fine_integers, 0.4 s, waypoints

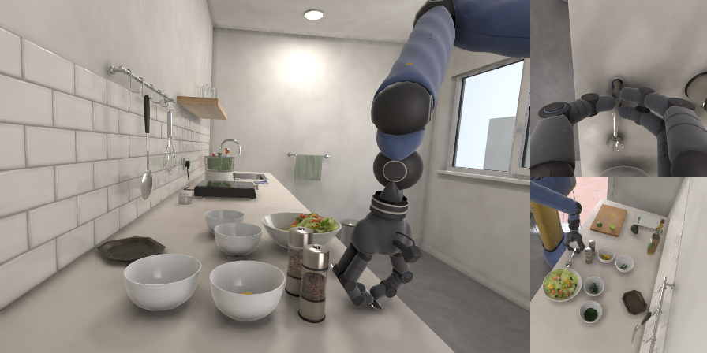R 473 -532 10, 2 -18 -98, 99 12 0, 4, tips 0 -16 159, 15 11 160, -15 10 160. Camera 729 -28 291, -8 -99 -10, -100 8 5
47318,-53181,1034,19888,22404,-1862,437,0,-1598,15858,1517,1136,15980,-1517,1043,16009

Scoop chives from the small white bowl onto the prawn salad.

47341,-53769,4390,20054,22057,-1416,0,0,-1334,15722,1517,901,15892,-1517,802,15869
